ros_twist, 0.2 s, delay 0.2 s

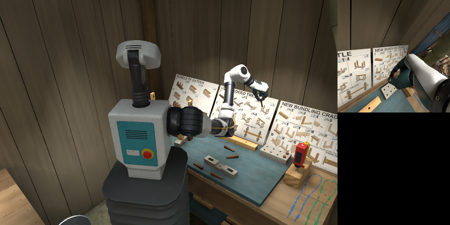R 532 -520 338, 16 -16 -97, 5 -98 17, 3, tips 16 34 125, 16 58 126, 7 45 63, -10 43 56, -22 42 51. Base. Camera -814 -302 960, 86 21 -47, 20 -98 -7

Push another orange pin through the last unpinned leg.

twist: {linear: {x: 0.003, y: 0.141, z: 0.004}, angular: {x: -0.07, y: 0.60, z: 0.27}}
gripper: {position: 0.000}
thumb: {thumb_x: 0.000, thumb_y: -0.005, thumb_z: 0.002}
index: {index_x: 0.000, index_y: 0.005, index_z: 0.003}
middle: {middle_x: 0.000, middle_y: 0.000, middle_z: 0.000}
ring: {ring_x: 0.000, ring_y: 0.000, ring_z: 0.000}
little: {little_x: 0.000, little_y: 0.000, little_z: 0.000}
cmd_vel: {linear: {x: 0.000, y: 0.000}, angular: {z: 0.00}}
